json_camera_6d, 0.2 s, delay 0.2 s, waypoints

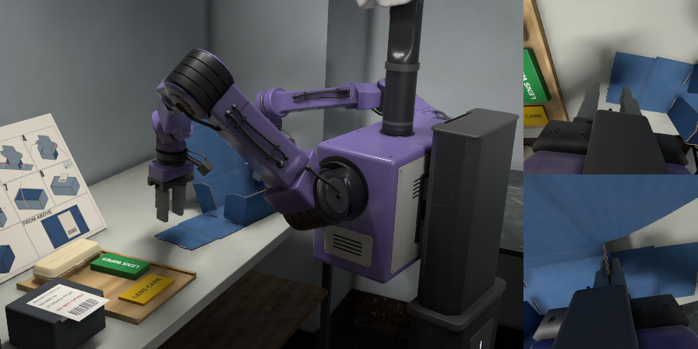R -5 2 1785, -16 89 43, 62 -25 74, 6. L -205 84 1465, -8 92 39, 62 -26 74, 36. Base. Camera 1475, 1 -95 -33
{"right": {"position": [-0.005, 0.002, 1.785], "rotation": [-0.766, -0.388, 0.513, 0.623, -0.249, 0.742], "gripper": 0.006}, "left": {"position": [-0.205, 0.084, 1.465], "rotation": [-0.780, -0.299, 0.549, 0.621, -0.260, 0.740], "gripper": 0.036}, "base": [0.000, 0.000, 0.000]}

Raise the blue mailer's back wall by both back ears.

{"right": {"position": [0.008, 0.016, 1.780], "rotation": [-0.673, -0.655, 0.343, 0.619, -0.245, 0.746], "gripper": 0.000}, "left": {"position": [-0.223, 0.147, 1.453], "rotation": [-0.784, -0.217, 0.581, 0.620, -0.252, 0.743], "gripper": 0.036}, "base": [0.001, 0.000, 0.001]}
